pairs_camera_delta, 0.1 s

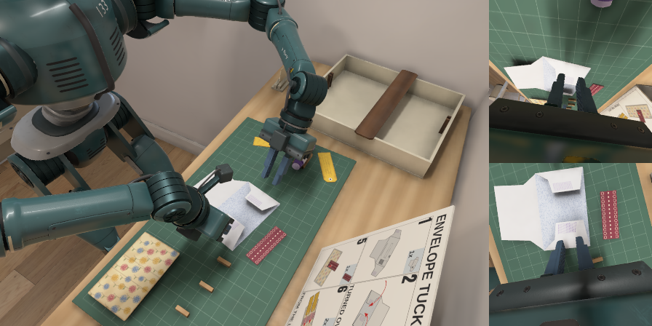R -51 126 706, 31 36 88, 80 40 -44, 20. L 62 29 787, -32 86 39, 76 49 -44, 21. Base. Camera 665, 0 -67 -74

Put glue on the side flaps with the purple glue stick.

R: position x=-18 y=+9 z=-21 rotation rx=-10.3 ry=-8.4 rz=-10.0 grip=+40 | L: position x=+30 y=-29 z=+24 rotation rx=+0.4 ry=-1.5 rz=-2.0 grip=+24 | base forward=+0 left=+0 turn_left=+0.0
